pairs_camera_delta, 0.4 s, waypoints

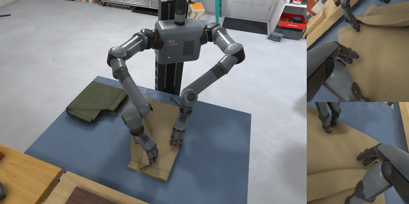R -37 233 1005, -16 62 77, 76 57 -30, 96, tips 17 -13 122, 29 106 123, 6 107 125, -18 107 121. L 125 175 1089, -1 74 68, 36 -63 69, 96, tips 18 10 122, 29 -106 123, 6 -107 125, -18 -107 121. Base. Camera 1701, 0 -72 -70

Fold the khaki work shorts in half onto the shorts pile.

R: position x=-19 y=-1 z=+2 rotation rx=+0.1 ry=+0.0 rz=+0.0 thumb thumb_x=+0 thumb_y=+0 thumb_z=+1 index index_x=+0 index_y=+0 index_z=+0 middle middle_x=+0 middle_y=+0 middle_z=+0 ring ring_x=+0 ring_y=+0 ring_z=+0 | L: position x=+1 y=+3 z=+3 rotation rx=+0.2 ry=+0.0 rz=+0.0 thumb thumb_x=+0 thumb_y=-1 thumb_z=+0 index index_x=+0 index_y=+1 index_z=+0 middle middle_x=+0 middle_y=+1 middle_z=+0 ring ring_x=+0 ring_y=+0 ring_z=+0 | base forward=+0 left=+0 turn_left=+0.0
